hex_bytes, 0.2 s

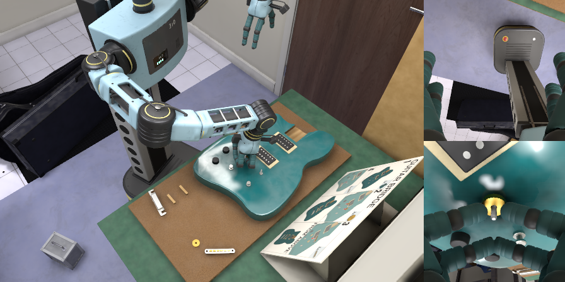R 66 952 648, -25 97 -3, 11 0 -99, 10, tips 19 -13 109, 19 13 109, -19 5 107, -19 -6 107. L 140 716 1005, 0 100 0, -53 0 -85, 112, tips 19 66 131, 19 -66 131, -19 -66 131, -19 66 131. Base. Camera 1016, -2 80 61, 100 3 0

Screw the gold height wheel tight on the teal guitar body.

8127887FD96A803D60FFF800800800800800800800800800800800800800800800800800800000800800800800800800800800800800800800800800800
